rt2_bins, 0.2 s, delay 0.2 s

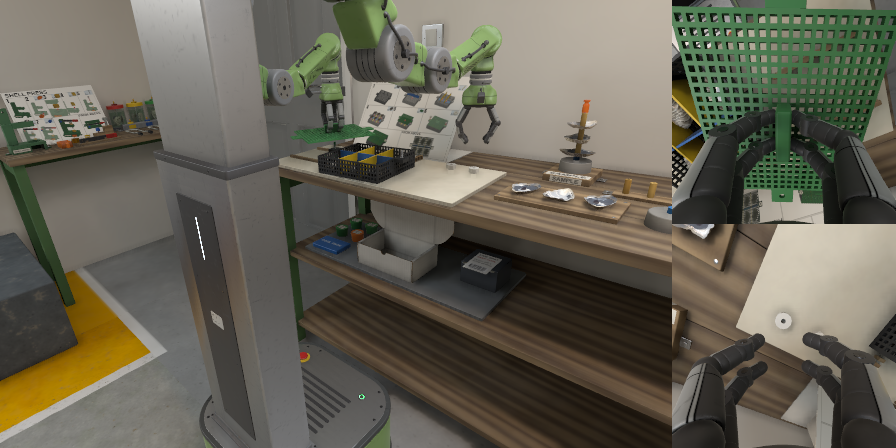R 635 -177 914, 0 0 -100, -50 87 0, 41, tips 19 -29 147, 18 29 147, -18 29 147, -18 -28 147. L 505 283 926, 0 1 -100, 48 88 0, 9, tips 18 12 145, 18 -13 145, -18 -13 145, -18 12 145. Base. Camera -502 -716 1180, 65 65 -40, 69 -72 -6

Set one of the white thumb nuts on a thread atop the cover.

0 128 128 128 128 128 128 170 128 128 128 128 128 128 128 128 128 128 128 128 123 99 128 128 129 87 255 128 128 128 128 128 128 128 128 128 128 128 128 128 128 128
